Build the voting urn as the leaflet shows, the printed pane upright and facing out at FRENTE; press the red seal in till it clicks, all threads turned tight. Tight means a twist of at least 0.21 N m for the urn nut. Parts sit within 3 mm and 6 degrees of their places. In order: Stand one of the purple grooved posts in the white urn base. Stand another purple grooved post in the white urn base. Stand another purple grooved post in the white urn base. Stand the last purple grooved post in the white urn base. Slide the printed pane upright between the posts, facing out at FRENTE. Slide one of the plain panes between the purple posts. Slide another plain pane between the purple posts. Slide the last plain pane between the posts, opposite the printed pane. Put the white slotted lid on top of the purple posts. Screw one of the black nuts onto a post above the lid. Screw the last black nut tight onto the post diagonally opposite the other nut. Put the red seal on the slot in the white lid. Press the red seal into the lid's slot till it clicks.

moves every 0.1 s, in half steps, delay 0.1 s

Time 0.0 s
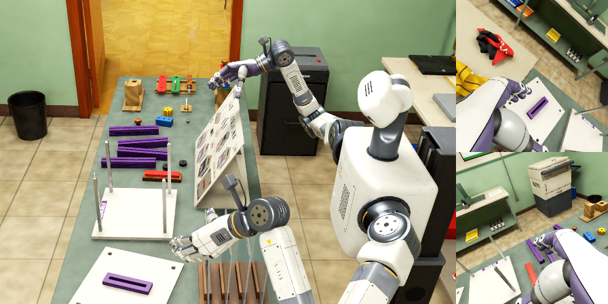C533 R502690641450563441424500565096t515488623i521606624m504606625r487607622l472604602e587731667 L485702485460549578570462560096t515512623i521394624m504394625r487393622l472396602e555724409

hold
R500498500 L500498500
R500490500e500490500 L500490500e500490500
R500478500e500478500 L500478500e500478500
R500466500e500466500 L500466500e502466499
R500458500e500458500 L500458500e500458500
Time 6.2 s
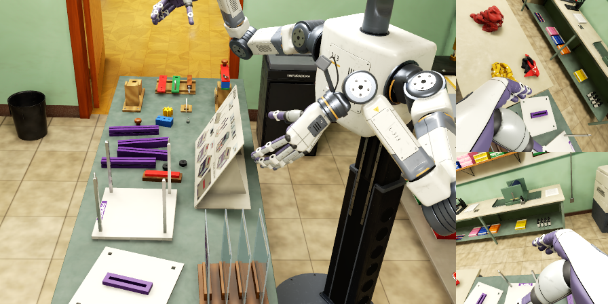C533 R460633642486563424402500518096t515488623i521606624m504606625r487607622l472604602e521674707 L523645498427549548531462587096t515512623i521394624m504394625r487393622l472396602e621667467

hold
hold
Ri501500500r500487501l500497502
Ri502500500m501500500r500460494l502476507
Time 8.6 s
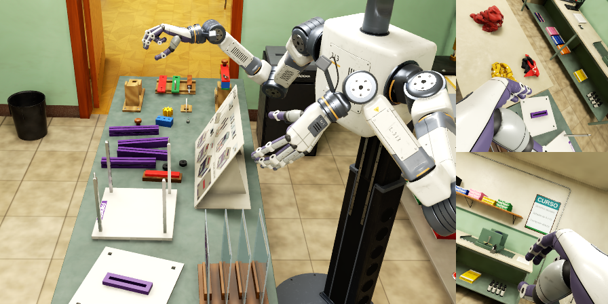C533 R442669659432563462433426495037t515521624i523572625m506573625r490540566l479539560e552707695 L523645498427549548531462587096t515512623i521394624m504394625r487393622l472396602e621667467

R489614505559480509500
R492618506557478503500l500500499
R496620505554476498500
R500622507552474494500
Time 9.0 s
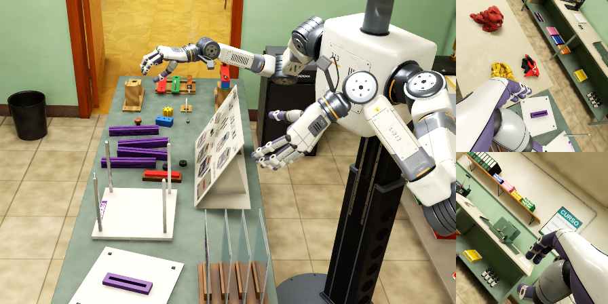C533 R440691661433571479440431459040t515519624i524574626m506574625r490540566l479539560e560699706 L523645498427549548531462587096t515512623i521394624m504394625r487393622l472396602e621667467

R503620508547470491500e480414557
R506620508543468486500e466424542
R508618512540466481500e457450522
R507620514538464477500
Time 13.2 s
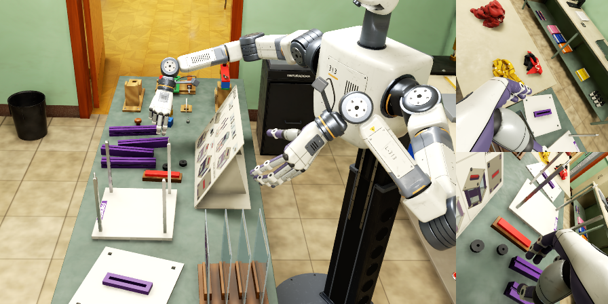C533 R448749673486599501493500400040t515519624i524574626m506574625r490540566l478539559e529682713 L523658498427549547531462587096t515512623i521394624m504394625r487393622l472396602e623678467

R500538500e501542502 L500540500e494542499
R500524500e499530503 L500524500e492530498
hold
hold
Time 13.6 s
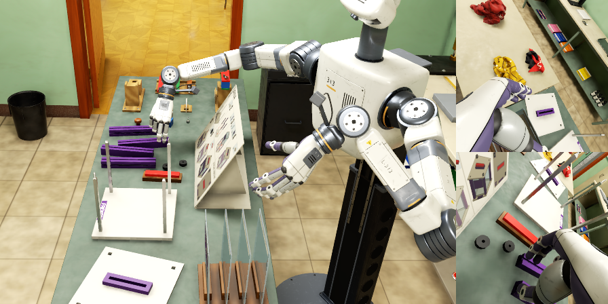C533 R448756673486599501493500400040t515519624i524574626m506574625r490540566l478539559e529689714 L523665498427549548531462587096t515512623i521394624m504394625r487393622l472396602e622687467

hold
L500502500
hold
R500498500
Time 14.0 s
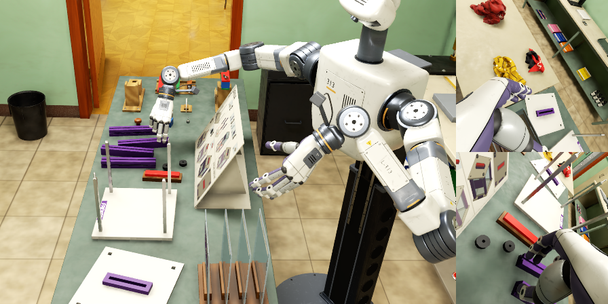C533 R448756673486599501493500400040t515519624i524574626m506574625r490540566l478539559e529690714 L523665498427549548531462587096t515512623i521394624m504394625r487393622l472396602e621687466

R500482500
R500460500
R500436500
R500424500
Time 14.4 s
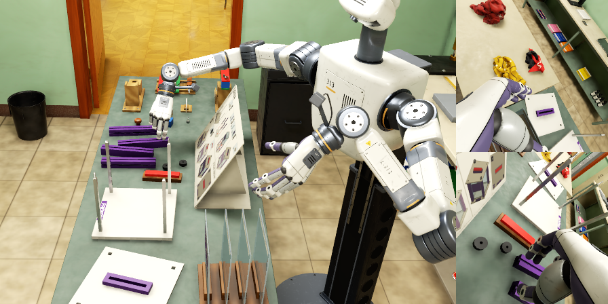C533 R448751673486599501493500400040t515519624i524574626m506574625r490540566l478539559e530688715 L523665498427549548531462587096t515512623i521394624m504394625r487393622l472396602e621687467

R500430500
R500450500
R500474500
hold
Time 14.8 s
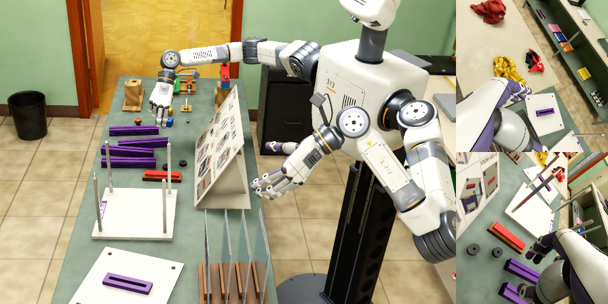C533 R448739673486599501493500400040t515519624i524574626m506574625r490540566l478539559e531685716 L523666498427549548531462587096t515512623i521394624m504394625r487393622l472396602e621687467

R500500500
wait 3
R499504498
R499512498499500498500
R496520498498500497500
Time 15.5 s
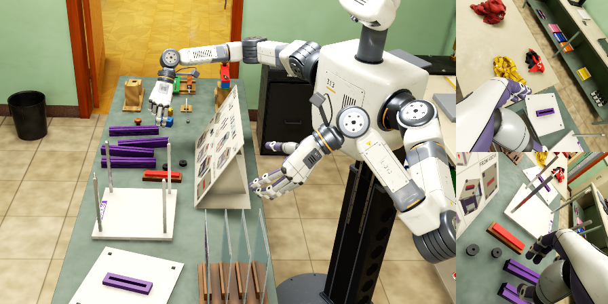C533 R448739672486599501493500400040t515519624i524574626m506574625r490540566l478539559e530685716 L523666498427549548531462587096t515512623i521394624m504394625r487393622l472396602e621687467

R492526496496500498500
R491532494495500496500
R490538492493500497500
R488542493495500496500
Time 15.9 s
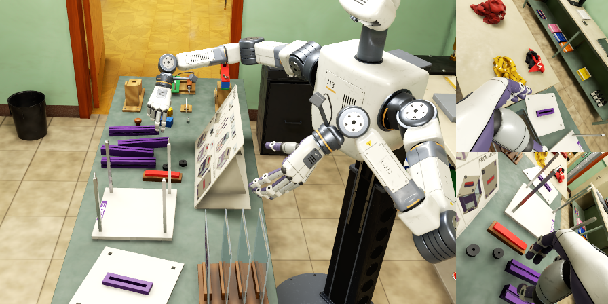C533 R447745672489599498493497400040t515519624i524574626m506574625r490540566l478539559e528685715 L523666498427549547531462587096t515512623i521394624m504394625r487393622l472396602e621687467

R486544493495500496500e481516482
R484546494496500498500e475512481
R482546495e472510480
R481544496497500499500e474508479
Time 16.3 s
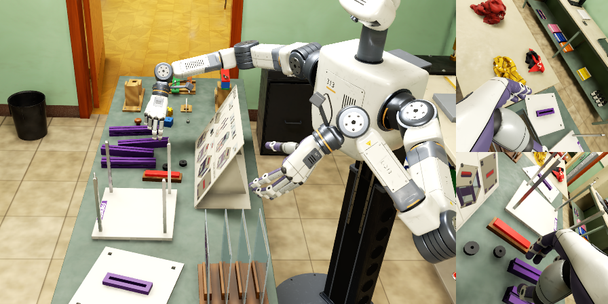C533 R444753670491599495493494400040t515519624i524574626m506574625r490540566l478539559e524688712 L523665498427549547531462587096t515512623i521394624m504394625r487393622l472396602e621687467

R478540500e471504478
R478538503501500502500e471502478
R476534507504500502500e471498478
R477528508504500502500e474496479
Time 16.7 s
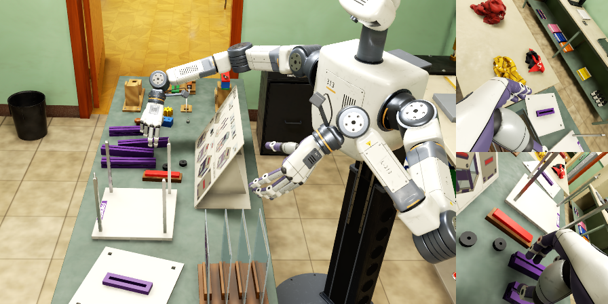C533 R440760670491599494493494400040t515519624i524574626m506574625r490540566l478539559e519689707 L523666498427549547531462587096t515512623i521394624m504394625r487393622l472396602e621687467

R476522511505502504500e476498482
R476516514505502504500e480494484
R478512514505502504500e481492486
R481508515505500504500e482492488
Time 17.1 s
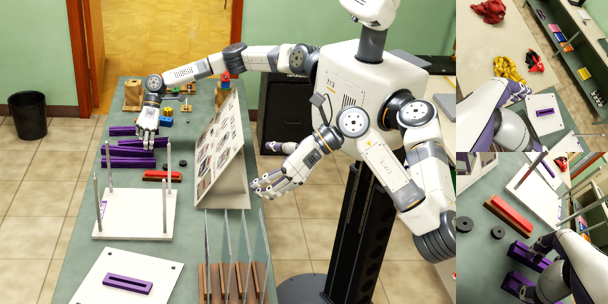C533 R435765672489599497492496400040t515519624i524574626m506574625r490540566l478539559e514688704 L523666498427549547531462587096t515512623i521394624m504394625r487393622l472396602e621687467

R484506513505500504500e489496491
R488504511505500504500e491496494
Re496498498
hold
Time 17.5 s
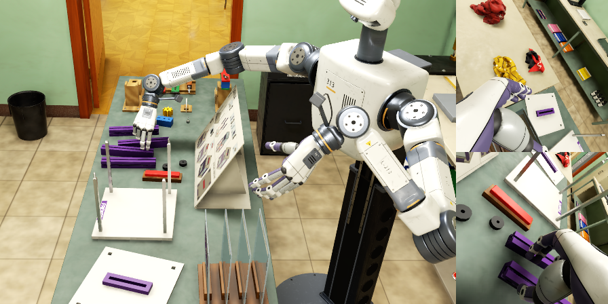C533 R432766675486599501492500400040t515519624i524574626m506574625r490540566l478539559e511687701 L523666498427549548531462587096t515512623i521394624m504394625r487393622l472396602e621687467

hold
R497512499
R496524501
R496538501
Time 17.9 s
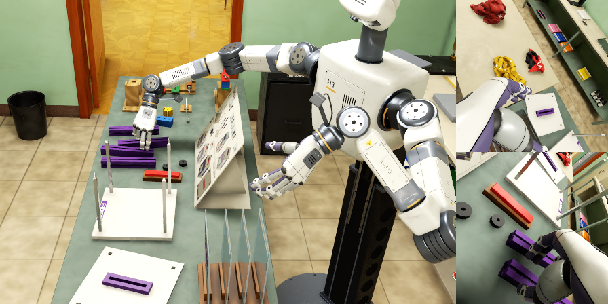C533 R432767675486599501492500400040t515519624i524574626m506574625r490540566l478539559e511688701 L523665498427549548531462587096t515512623i521394624m504394625r487393622l472396602e621687467

R497542499
R500540500
R500530500
R500516500
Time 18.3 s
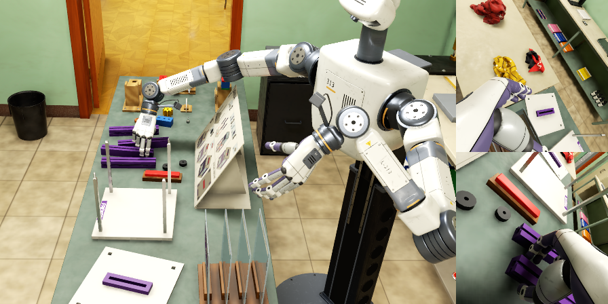C533 R431774675486599501492500400040t515519624i524574626m506574625r490540566l478539559e509693697 L523666498427549547531462587096t515512623i521394624m504394625r487393622l472396602e622687467

R500506500
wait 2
Rt500506500i500494500m500495500
hold
Ri500494500m500495500
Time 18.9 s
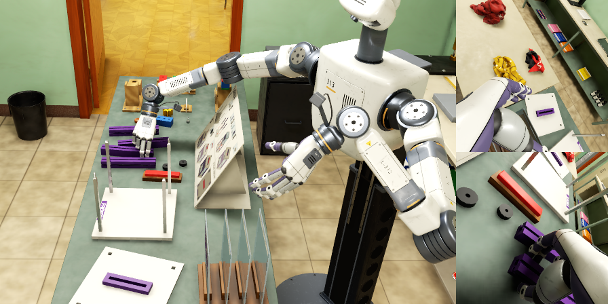C533 R431776675486599501492500400035t515521625i524571626m506572625r490540566l478539559e509694695 L523666498427549548531462587096t515512623i521394624m504394625r487393622l472396602e622687467

Rt500505500i500494500m500495500
Rt500504500i500494500m500495500
Rt500499500i500499500m500495500
Rt500503499i500497499m500499499
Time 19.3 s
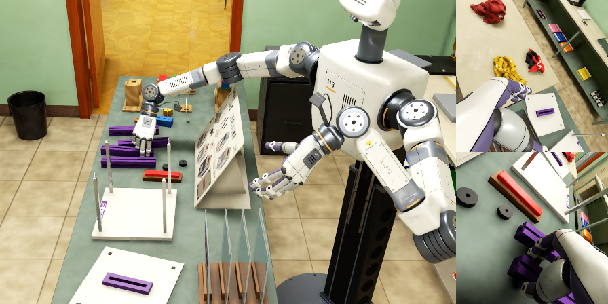C533 R431776675486599501492500400027t515524625i524566626m506567626r490540566l478539559e509694695 L523666498427549548531462587096t515512623i521394624m504394625r487393622l472396602e622687467

Rt500509498i499496499m500498499r500500498l501500499
Rt501511498r500500497l501500497
hold
Ri500495499m500497499r500500497
Rt501508498r500500497l500500498
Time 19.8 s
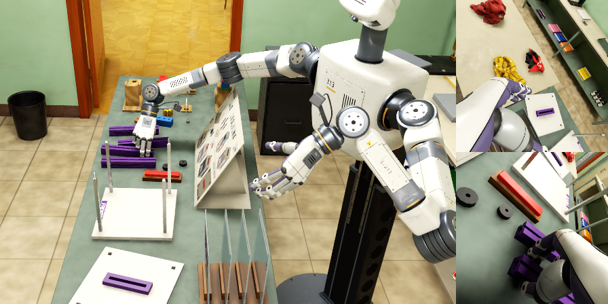C533 R431776675486599501492500400026t515525624i524566626m506567625r490540564l479539558e509694695 L523666498427549548531462587096t515512623i521394624m504394625r487393622l472396602e621687467

Rl500500498
R500498500t500508498r500500497l500501498
R498480501501500497500
R496460501r500501498l500501498
R494436502499500496500
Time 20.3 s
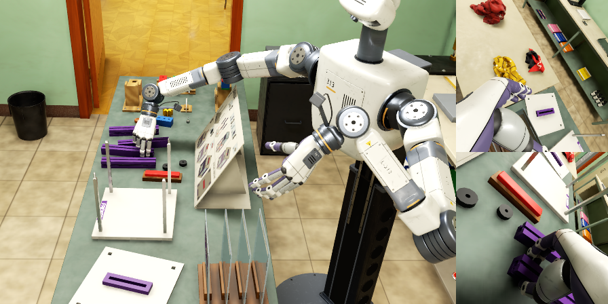C533 R431775675487599501492500400026t516525624i524566626m506567625r490540560l479540554e509694696 L523666498427549548531462587096t515512623i521394624m504394625r487393622l472396602e622687467

R493420500499500496500e497456521
R488412501498500494500r499501499l500501499e493454514
R487412502500500493500
R482414502499500491500
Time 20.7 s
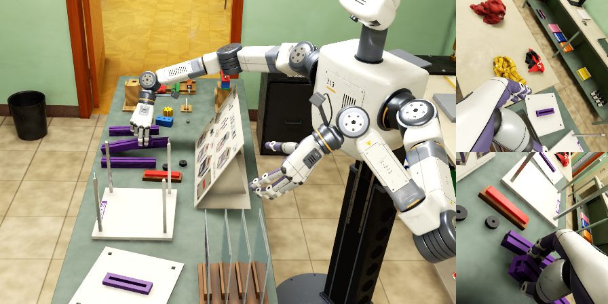C533 R430762675490599501492500400026t515526624i524566626m506567626r490541559l478541553e509686699 L523665498427549548531462587096t515512623i521394624m504394625r487393622l472396602e622687467

R479412502499500491500r500501499
R478410500499500491500
R481404501499500491500
R484402501500500493500
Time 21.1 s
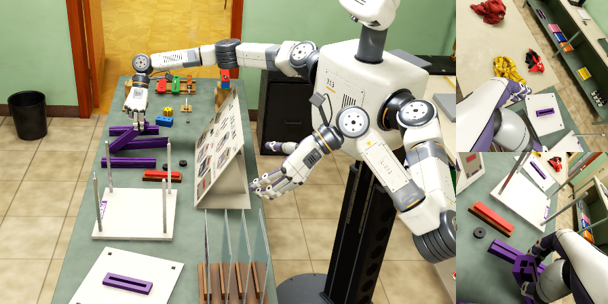C533 R426745675495600500492500400026t515525624i524565626m506567626r490542558l478541552e506681698 L523666498427549547531462587096t515512623i521394624m504394625r487393622l472396602e621687467

R489406502501500494500
R494422502499500496500
R496440501
R497468499
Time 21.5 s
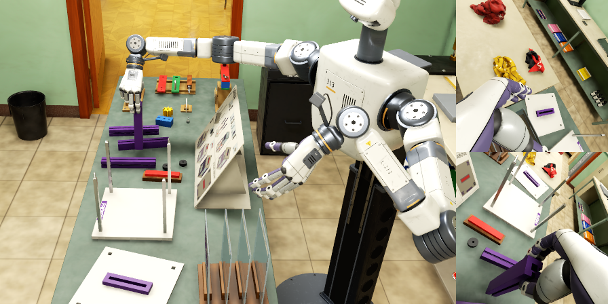C533 R424727676499600500492500400026t515525624i524565626m506568626r490542558l478541552e502676695 L523666498427549547531462587096t515512623i521394624m504394625r487393622l472396602e621687467

Rt502508498m500495498
hold
hold
R503488486501504497500t501513498i499493498m500494498
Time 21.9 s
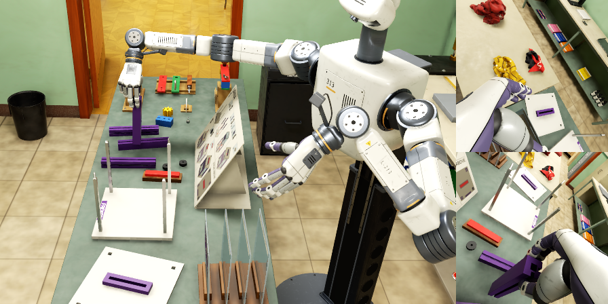C533 R423723676500600500492500400026t516525624i524565626m506567625r490542558l478541552e502675695 L523666498427549548531462587096t515512623i521394624m504394625r487393622l472396602e621687467

R506474472500510493500t501518496i498491497m500492497
R508456451498518487500r500501499l500500499
R512442435496524483500t501519495i498490497m499491497
R510436418495528482500e502484506
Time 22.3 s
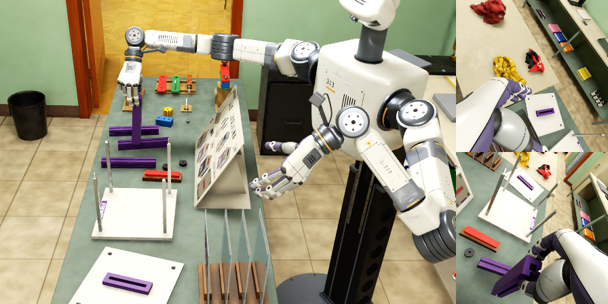C533 R424719671505600499486500401025t516526625i524565625m507567625r490542557l478541552e502674696 L523666498427549547531462587096t515512623i521394624m504394625r487393622l472396602e621687467

R509436410495532482500r500500499e499486503
R506438405494534484500e497488499
R504440401496536486500e495488496
R502444398496536491500e493490493
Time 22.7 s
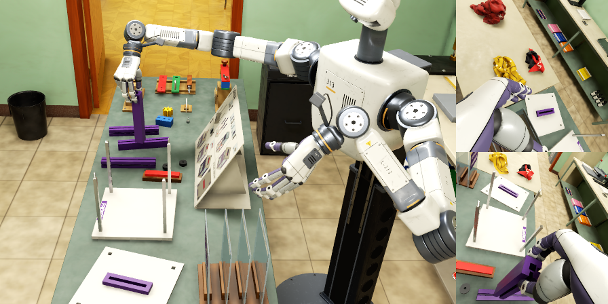C533 R427707654516599494467500406025t516526625i523565625m506566625r490543556l478541551e502672697 L523666498427549547531462587096t515512623i521394624m504394625r487393622l472396602e621687467

R499446395497538495500e491494489
R497450394499540498500
R494452394501542502500
R492456390503544505500
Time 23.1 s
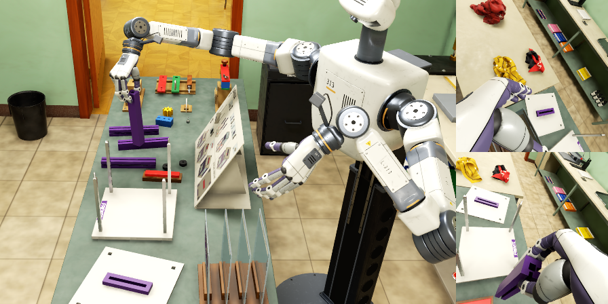C533 R427697634518598489444500417025t516526625i523565625m506566625r490543556l478541551e501670694 L523666498427549548531462587096t515512623i521394624m504394625r487393622l472396602e621687467

R489458390506546508500
R486460389508548509500
R483460389510550508500
R479462389510552508500
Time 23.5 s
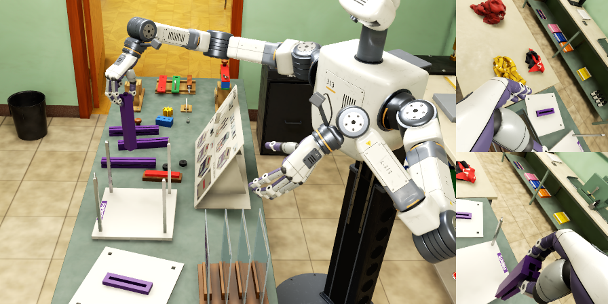C533 R425688613510599488422500437025t516526625i523565625m506566625r490543556l478541551e495670686 L523666498427549547531462587096t515512623i521394624m504394625r487393622l472396602e621687467

R475462387512552507500t500519495i499491498
R472462389511552505500
R469462393507550503500
R466462395501550502500
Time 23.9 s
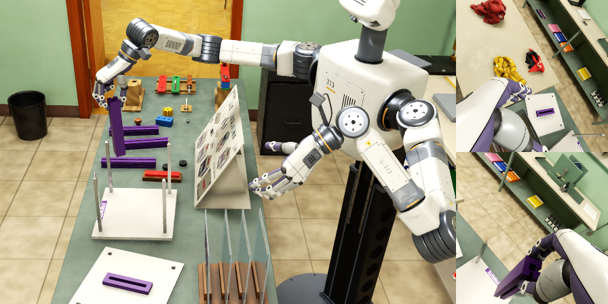C533 R420681591503600493406500467025t515526625i524565626m506566625r490543556l478541551e486666665 L523666498427549547531462587096t515512623i521394624m504394625r487393622l472396602e621687467

R464462399497548502500e489452368
R462462407490542507500
R465466422484536513500
R473488448486524512500
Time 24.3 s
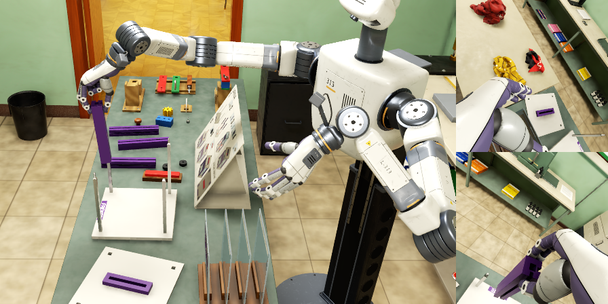C533 R413674571499600491400499497025t515526625i524564626m506566625r490543556l478541551e483657640 L523665497427549547531462587096t515512623i521394624m504394625r487393622l472396602e622686467

R485508474491514508500
R493514493
R497508499498502501500
hold
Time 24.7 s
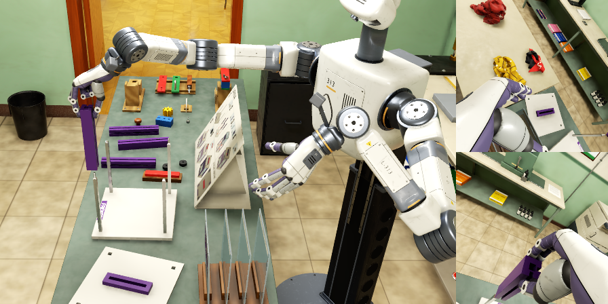C533 R409673564492599485401493510025t515526625i524565626m506566625r490543556l478541551e484657633 L523666498427549548531462587096t515512623i521394624m504394625r487393622l472396602e622687467

hold
hold
Ri499491497l501499501
hold
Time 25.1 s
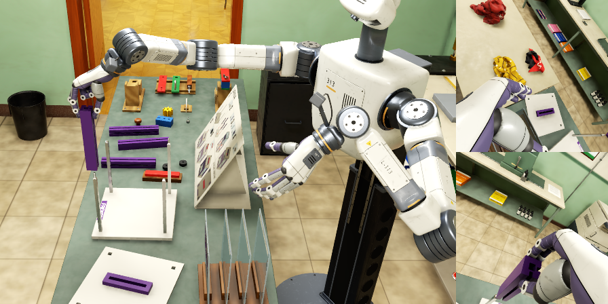C533 R409674564492598485401493510025t515526625i524564626m506566625r490543556l478541551e484657632 L523666497427549548531462587096t515512623i521394624m504394625r487393622l472396602e622686467

hold
Rl501499502
hold
hold
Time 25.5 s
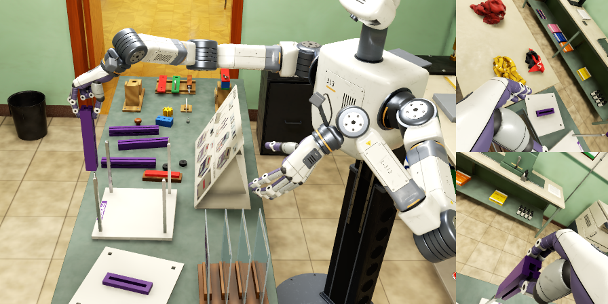C533 R409674564492598485401493510025t515526625i524564626m506566625r490543556l479540552e484657633 L523666498427549548531462587096t515512623i521394624m504394625r487393622l472396602e622686467

hold
hold
hold
R502500499
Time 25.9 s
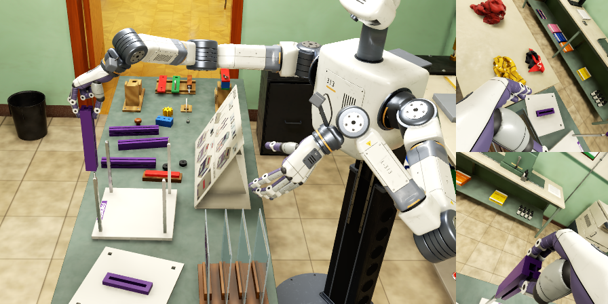C533 R409674564492598485401493510025t515526625i524564626m506566625r490543556l479540553e484657633 L523666498427549548531462587096t515512623i521394624m504394625r487393622l472396602e622687467

R502502496
R504504495499500498500
R506504494
R505502497497500499500
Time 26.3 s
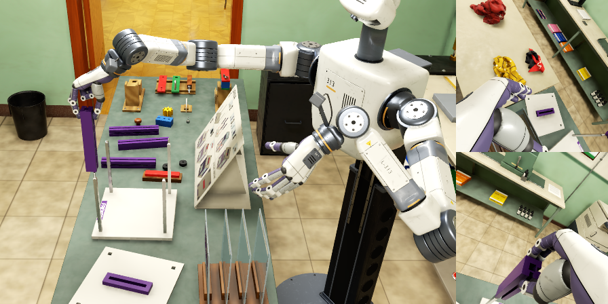C533 R409674563492598485401493510025t515526625i524564626m506566625r490543556l479540553e484657632 L523666498427549548531462587096t515512623i521394624m504394625r487393622l472396602e622687467

R505500497
hold
R502500499
hold
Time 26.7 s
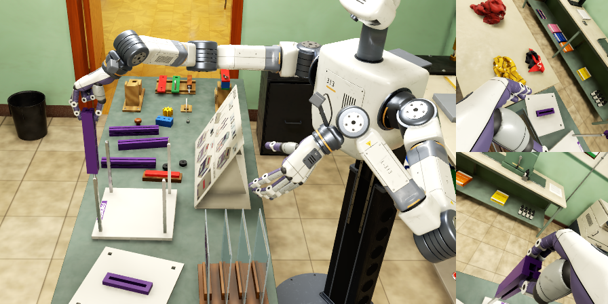C533 R410675563492598483401494510025t515526625i524564626m506566625r490543556l479540553e484658633 L523666498427549548531462587096t515512623i521394624m504394625r487393622l472396602e622687467

hold
hold
R502502499
R503506501499500498500
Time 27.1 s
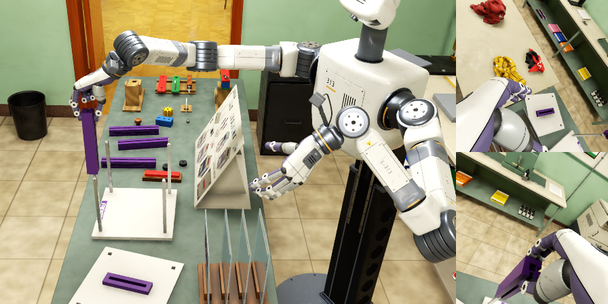C533 R410675562492598483401494510025t515526625i524564626m506566625r490543556l479540553e484658633 L523666498427549548531462587096t515512623i521394624m504394625r487393622l472396602e622687467

R501510502
R499512503
R498516501
R500518500
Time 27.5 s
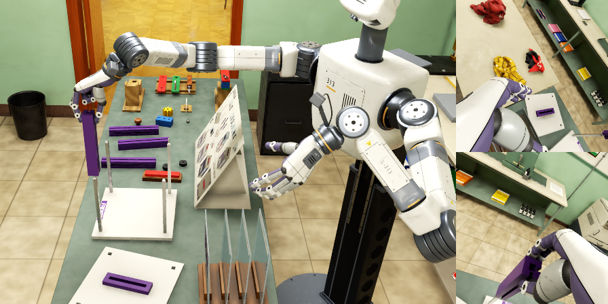C533 R410676562493598483401495510025t515526625i524564626m506566625r490543556l479540553e483659633 L523666498427549548531462587096t515512623i521394624m504394625r487393622l472396602e622686467

R500512500
hold
hold
hold
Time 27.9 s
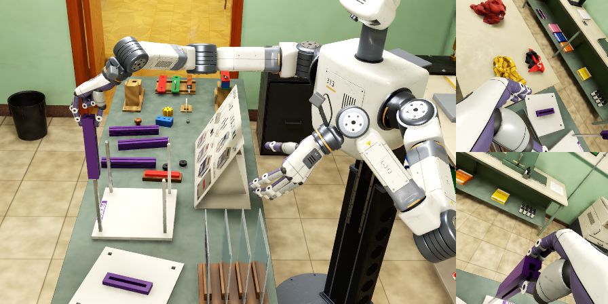C533 R410679563493598483401495510025t515526625i524564626m506566625r490543556l479540553e483661634 L523666498427549548531462587096t515512623i521394624m504394625r487393622l472396602e622686467

hold
R501514502497500499500
R499532503
R498554504499500498500
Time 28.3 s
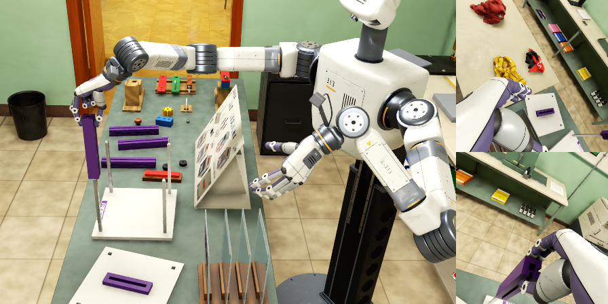C533 R410680563493598483401495510025t515526625i524564626m506566625r490543556l479540553e483661634 L523666498427549548531462587096t515512623i521394624m504394625r487393622l472396602e622686467

R497568502
R498582501e501536516
R500590500
R501594502
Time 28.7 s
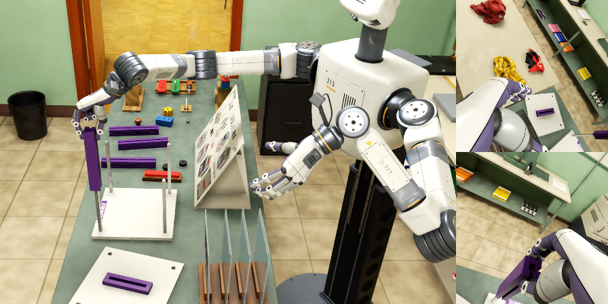C533 R410692563494598482401495510025t515526625i524564626m506566625r490543556l479540553e483667636 L523666498427549547531462587096t515512623i521394624m504394625r487393622l472396602e622687467

R500592500
R500592500
R502592499
R500588500
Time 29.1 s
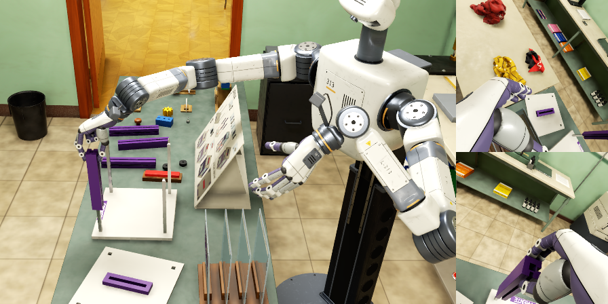C533 R410711563494598482401496510025t515526625i524564626m506566625r490543556l479540553e484676638 L523665498427549547531462587096t515512623i521394624m504394625r487393622l472396602e621687467

R500584500e508534502
R500566500e506522501
R501550502
R500532500
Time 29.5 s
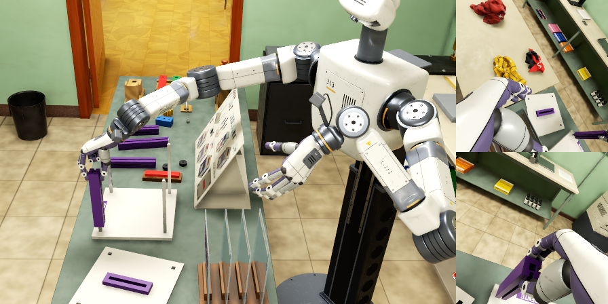C533 R410725563494598482401496510025t514526625i524564626m506566625r490543556l479540553e486683638 L523666498427549548531462587096t515512623i521394624m504394625r487393622l472396602e621687467

R502526499
R502514499
hold
hold
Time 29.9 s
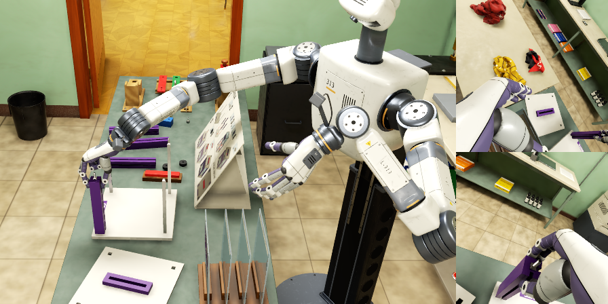C533 R410732563494598482401496510025t514526625i524564626m506566625r490543556l479540553e486685638 L523666498427549548531462587096t515512623i521394624m504394625r487393622l472396602e621687467

hold
R500502500t501510498i499496499m500496499l500499500
Rt501500500i500500501m500499500l500500501
Rt500498500i500502500m500502500l500501500
Rt500496500i500504500m500504500l500501500
Rt500491500i500511499m500510500r500499502l501500501
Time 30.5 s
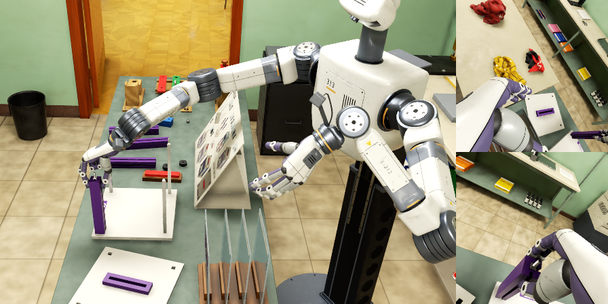C533 R410732563494598482401495510027t515524625i524565626m506567626r490543556l478539554e486685638 L523666498427549548531462587096t515512623i521394624m504394625r487393622l472396602e621687467

R500500500r500498504l501499504
Rt500496500m500505500r500499503
Ri500502500r500499506l500500503
Rr500499505l500500503
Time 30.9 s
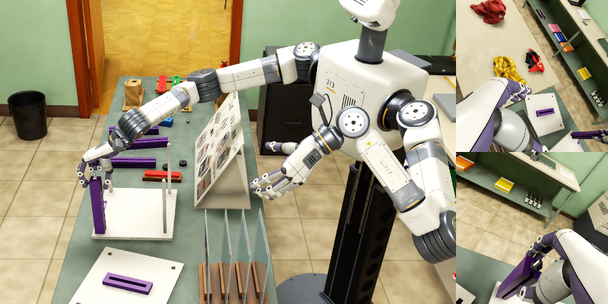C533 R410732563494598482401496510045t515516625i524575625m506576626r490541559l479539556e486685638 L523666498427549548531462587096t515512623i521394624m504394625r487393622l472396602e621687467

Rt500501500r500499505l500500502
Rr500500502
Rr500500502l500500501
hold
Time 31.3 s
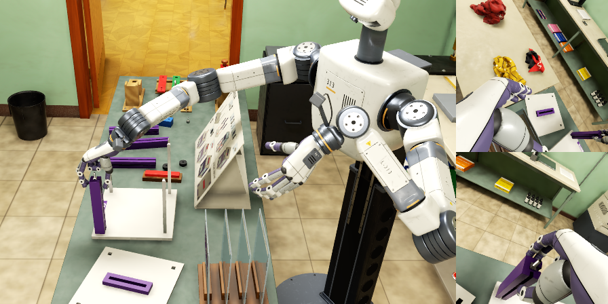C533 R410732563494598482401496510044t515517625i524576626m506576626r490540566l478539560e486685638 L523666498427549548531462587096t515512623i521394624m504394625r487393622l472396602e621687467

hold
R500484500
R500468500
R500446500
R500438500
R500442500
